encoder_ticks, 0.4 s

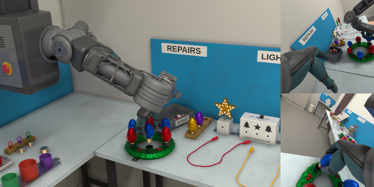R joints 2 66 -23 107 91 -105 -129, 286 -386 938, -3 1 -100, -91 42 4, 37, tips 15 21 124, 24 72 125, 7 73 125, -10 43 56. L joints 51 20 -56 114 47 -82 20, 456 -61 1126, 0 -3 -100, -61 79 -2, 96, tips 15 12 123, 21 -106 124, 4 -106 125, -13 -107 122. Torso joints 477. Camera -809 -1073 1610, 78 51 -36, 53 -85 -6
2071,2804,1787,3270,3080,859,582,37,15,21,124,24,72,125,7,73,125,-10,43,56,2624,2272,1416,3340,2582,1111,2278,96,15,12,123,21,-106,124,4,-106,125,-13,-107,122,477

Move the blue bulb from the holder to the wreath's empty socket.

2052,2803,1780,3273,3051,895,574,22,16,38,120,23,63,123,6,65,122,-10,43,56,2624,2272,1416,3340,2582,1111,2278,96,15,12,123,21,-106,124,4,-106,125,-13,-107,122,477
